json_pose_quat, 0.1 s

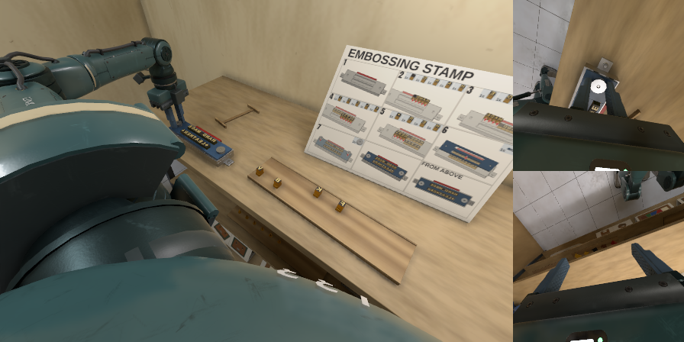R 260 -404 257, 0 0 -100, 0 100 0, 110. L 273 683 44, -1 0 -100, 93 36 -1, 26. Base. Head 49 47. Camera 81 61 442, 45 52 -73, 76 -65 0
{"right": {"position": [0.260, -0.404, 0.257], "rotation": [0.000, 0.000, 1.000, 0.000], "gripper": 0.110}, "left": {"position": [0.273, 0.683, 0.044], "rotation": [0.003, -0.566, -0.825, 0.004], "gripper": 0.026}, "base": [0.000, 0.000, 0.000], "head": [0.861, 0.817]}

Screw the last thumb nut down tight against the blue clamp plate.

{"left": {"rotation": [0.004, -0.737, -0.676, 0.003], "gripper": 0.000}}
